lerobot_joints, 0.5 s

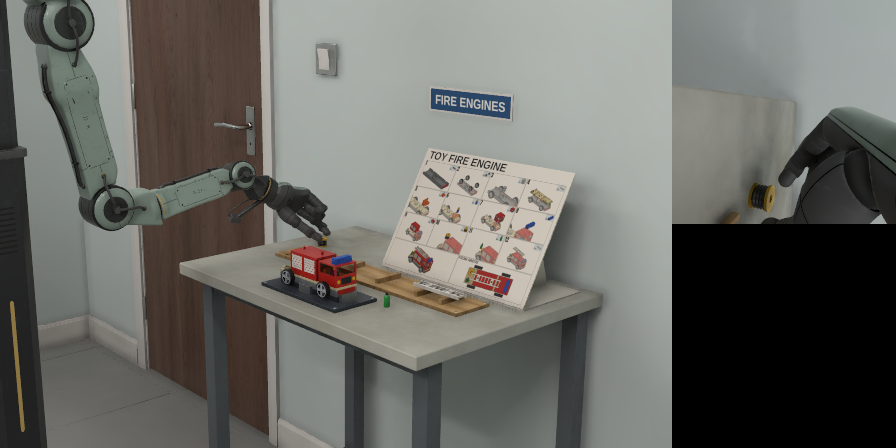R joints 3 6 95 -15 -42 -45, 692 -100 34, 40 -65 -64, 86 50 3, 21, tips 19 28 148, 20 84 150, 8 52 90, -14 48 80. Torso joints 653. Base. Camera -821 -1955 648, 63 74 -24, 76 -65 0
{"j1.pos": 3.2, "j2.pos": 5.7, "j3.pos": 95.0, "j4.pos": -14.9, "j5.pos": -42.0, "j6.pos": -44.9, "grip.pos": 19, "thumb_x.pos": 19.1, "thumb_y.pos": 27.9, "thumb_z.pos": 148.3, "index_x.pos": 20.0, "index_y.pos": 84.4, "index_z.pos": 150.1, "middle_x.pos": 8.1, "middle_y.pos": 52.5, "middle_z.pos": 89.5, "ring_x.pos": -13.6, "ring_y.pos": 48.4, "ring_z.pos": 79.8, "t1.pos": 652.7, "forward.pos": 0.0, "left.pos": 0.0, "turn_left.pos": 0.0}

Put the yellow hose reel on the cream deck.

{"j1.pos": 3.2, "j2.pos": 5.6, "j3.pos": 93.5, "j4.pos": -15.2, "j5.pos": -40.4, "j6.pos": -44.4, "grip.pos": 16, "thumb_x.pos": 19.1, "thumb_y.pos": 30.9, "thumb_z.pos": 148.4, "index_x.pos": 20.0, "index_y.pos": 80.9, "index_z.pos": 150.1, "middle_x.pos": 8.1, "middle_y.pos": 52.4, "middle_z.pos": 89.6, "ring_x.pos": -13.5, "ring_y.pos": 48.5, "ring_z.pos": 80.2, "t1.pos": 652.8, "forward.pos": 0.0, "left.pos": 0.0, "turn_left.pos": 0.0}
